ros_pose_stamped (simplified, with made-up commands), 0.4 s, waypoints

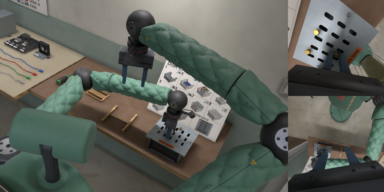R 430 -4 482, 0 0 -100, -47 88 0, 54. L 666 -93 96, 0 1 -100, -93 -36 0, 20. Base. Camera -243 -410 1034, 70 37 -61, 55 -82 13
right_pose: {position: {x: 0.4298, y: -0.0041, z: 0.4822}, orientation: {x: 0.243, y: -0.970, z: 0.002, w: 0.001}}
right_gripper: {position: 0.0542}
left_pose: {position: {x: 0.6660, y: -0.0927, z: 0.0956}, orientation: {x: -0.823, y: 0.568, z: 0.001, w: 0.003}}
left_gripper: {position: 0.0200}
base: {forward: 0.0000, left: 0.0000, turn_left: 0.000}

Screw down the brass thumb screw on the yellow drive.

right_pose: {position: {x: 0.4300, y: -0.0040, z: 0.4822}, orientation: {x: 0.243, y: -0.970, z: 0.001, w: 0.001}}
left_pose: {position: {x: 0.6661, y: -0.0927, z: 0.0962}, orientation: {x: -0.955, y: 0.298, z: 0.000, w: 0.000}}
